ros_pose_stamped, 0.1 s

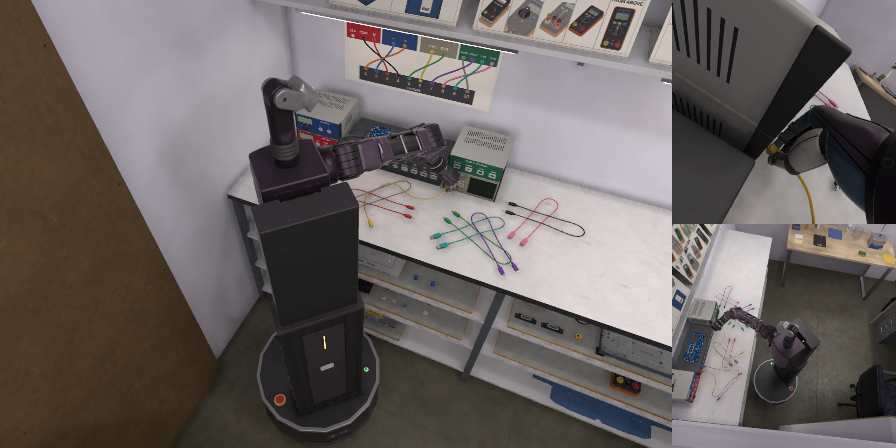R 260 -653 850, 14 -14 -98, -70 -71 0, 7, tips 16 28 105, 18 48 106, 4 46 106, -10 39 103, -23 40 92. Base. Camera -822 146 2125, 62 -19 -76, -33 -94 -3
pose: {position: {x: 0.2605, y: -0.6533, z: 0.8498}, orientation: {x: 0.921, y: -0.378, z: 0.091, w: 0.037}}
gripper: {position: 0.0071}
thumb: {thumb_x: 0.0155, thumb_y: 0.0277, thumb_z: 0.1051}
index: {index_x: 0.0180, index_y: 0.0485, index_z: 0.1064}
middle: {middle_x: 0.0042, middle_y: 0.0462, middle_z: 0.1065}
ring: {ring_x: -0.0105, ring_y: 0.0391, ring_z: 0.1026}
little: {little_x: -0.0231, little_y: 0.0400, little_z: 0.0920}
base: {forward: 0.0000, left: 0.0000, turn_left: 0.000}

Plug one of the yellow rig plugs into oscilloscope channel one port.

pose: {position: {x: 0.2613, y: -0.6572, z: 0.8502}, orientation: {x: 0.921, y: -0.377, z: 0.092, w: 0.038}}
gripper: {position: 0.0000}
thumb: {thumb_x: 0.0139, thumb_y: 0.0489, thumb_z: 0.0973}
index: {index_x: 0.0168, index_y: 0.0342, index_z: 0.1008}
middle: {middle_x: 0.0042, middle_y: 0.0384, middle_z: 0.1028}
ring: {ring_x: -0.0100, ring_y: 0.0382, ring_z: 0.1017}
